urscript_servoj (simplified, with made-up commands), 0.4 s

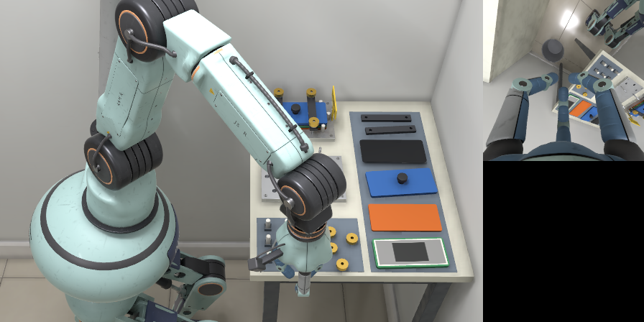R joints 46 3 102 8 67 -139, 295 -290 241, 0 0 -100, 0 100 0, 20, tips 0 -18 147, 15 9 147, -15 9 147. Torso joints 192. Base. Camera 194 -843 1209, 0 64 -77, 100 -1 -1
servoj([0.8028, 0.0588, 1.7850, 0.1422, 1.1751, -2.4206])
rq_move(220)
set_thumb([0.000, -0.018, 0.147])
set_index([0.015, 0.009, 0.147])
set_middle([-0.015, 0.009, 0.147])
set_torso([0.192])
set_base([0.000, 0.000, 0.0000])

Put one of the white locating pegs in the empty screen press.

servoj([0.7866, 0.0279, 1.8006, 0.1386, 1.1878, -2.4013])
rq_move(219)
set_thumb([0.000, -0.018, 0.146])
